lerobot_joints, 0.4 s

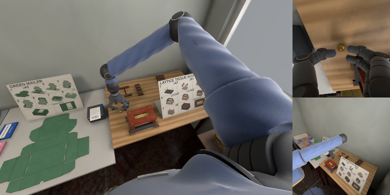R joints 97 17 -120 104 -62 1 -80, 692 -1 867, -1 0 -100, -25 -97 0, 27, tips 0 -26 158, 15 24 160, -15 24 160. Torso joints 774. Base. Head -19 48. Camera 133 -30 1587, 63 -22 -75, -33 -94 0
{"j1.pos": 97.3, "j2.pos": 16.9, "j3.pos": -119.8, "j4.pos": 103.6, "j5.pos": -61.9, "j6.pos": 0.6, "j7.pos": -80.4, "grip.pos": 18, "thumb_x.pos": 0.0, "thumb_y.pos": -25.6, "thumb_z.pos": 158.5, "index_x.pos": 15.2, "index_y.pos": 24.4, "index_z.pos": 160.3, "middle_x.pos": -15.2, "middle_y.pos": 24.0, "middle_z.pos": 160.2, "t1.pos": 773.7, "forward.pos": 0.0, "left.pos": 0.0, "turn_left.pos": 0.0, "pan.pos": -19.3, "tilt.pos": 47.9}

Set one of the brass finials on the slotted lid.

{"j1.pos": 96.8, "j2.pos": 16.8, "j3.pos": -120.0, "j4.pos": 103.3, "j5.pos": -61.6, "j6.pos": 0.1, "j7.pos": -80.6, "grip.pos": 18, "thumb_x.pos": 0.0, "thumb_y.pos": -25.9, "thumb_z.pos": 158.8, "index_x.pos": 15.2, "index_y.pos": 24.5, "index_z.pos": 160.6, "middle_x.pos": -15.2, "middle_y.pos": 23.9, "middle_z.pos": 160.3, "t1.pos": 773.7, "forward.pos": 0.0, "left.pos": 0.0, "turn_left.pos": 0.0, "pan.pos": -19.3, "tilt.pos": 47.9}
